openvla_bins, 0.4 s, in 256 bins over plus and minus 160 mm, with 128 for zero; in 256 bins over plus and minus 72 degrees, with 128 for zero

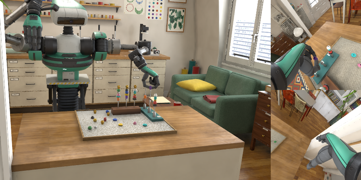R -443 -205 1264, -5 97 25, 30 25 -92, 96, tips 15 -12 123, 21 106 124, 4 106 125, -13 107 122, -28 104 102. L 88 -3 1612, -7 99 8, -99 -7 9, 3, tips 18 -33 106, 18 -58 108, 7 -44 65, -10 -42 58, -21 -41 52. Base. Camera 563, 5 -97 -25

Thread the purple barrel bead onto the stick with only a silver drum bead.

128 128 128 128 128 128 255 128 128 128 128 128 128 128 128 128 128 128 128 128 128 128 127 150 134 128 128 128 1 128 128 128 128 128 128 128 128 128 128 128 128 128 128 128 128 128 128
